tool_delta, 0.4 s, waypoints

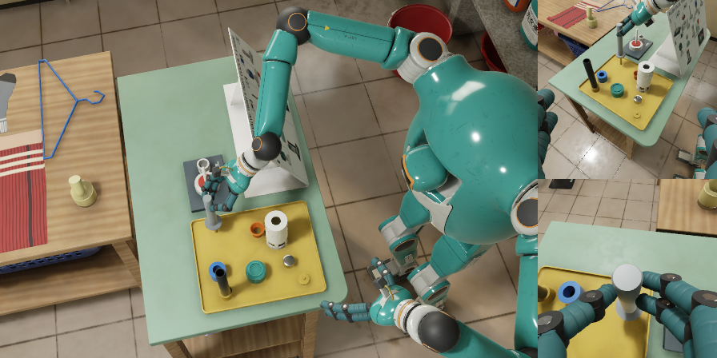R -198 1470 731, -64 72 -27, -39 -1 92, 17, tips 0 -18 145, 12 18 147, -12 15 146. L 134 1276 433, -57 59 57, 73 4 69, 126, tips 0 75 145, 12 -74 147, -12 -74 147. Base. Camera 1660, -3 88 48, 100 3 0

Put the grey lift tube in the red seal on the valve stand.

R528545459517498481484t500509497i500492497m500494498 L500500500 B500500500
